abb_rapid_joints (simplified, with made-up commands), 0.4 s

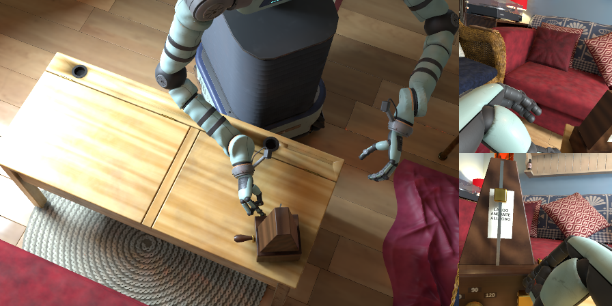R joints 19 27 -25 88 -61 -45 161, 582 -255 232, 77 28 -57, 57 -70 44, 0, tips 18 37 68, 14 41 105, 5 37 63. L joints 56 43 -38 100 -140 40 -122, 624 23 413, -4 -82 -57, -100 5 0, 46, tips 13 -10 104, 18 -68 105, 4 -69 105. Torso joints 58. Camera 1079 -548 1863, -39 16 -91, 37 93 0
T_ROB_R: MoveAbsJ [19.0,27.0,-24.6,88.2,-61.3,-44.9,161.4], v10, fine, tool0;
T_ROB_R: g_MoveTo 0.0;
T_ROB_R: Set_thumb [18.2,37.1,67.9];
T_ROB_R: Set_index [14.4,40.5,104.7];
T_ROB_R: Set_middle [4.8,36.9,62.8];
T_ROB_L: MoveAbsJ [56.3,42.6,-38.1,100.1,-140.4,40.3,-121.8], v10, fine, tool0;
T_ROB_L: g_MoveTo 46.0;
T_ROB_L: Set_thumb [12.6,-9.9,104.3];
T_ROB_L: Set_index [18.2,-68.4,105.1];
T_ROB_L: Set_middle [3.6,-68.6,105.4];
Set_torso [58.1];

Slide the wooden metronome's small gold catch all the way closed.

T_ROB_R: MoveAbsJ [20.5,25.7,-25.4,81.9,-67.3,-44.4,168.1], v80, fine, tool0;
T_ROB_R: Set_thumb [18.2,37.0,67.8];
T_ROB_R: Set_index [14.2,41.2,104.4];
T_ROB_R: Set_middle [4.8,36.9,62.7];
T_ROB_L: MoveAbsJ [56.4,42.6,-38.2,99.9,-140.2,40.3,-121.9], v10, fine, tool0;
T_ROB_L: g_MoveTo 45.8;
T_ROB_L: Set_thumb [12.7,-10.0,104.3];
T_ROB_L: Set_index [18.1,-67.8,105.1];
T_ROB_L: Set_middle [3.6,-68.5,105.4];
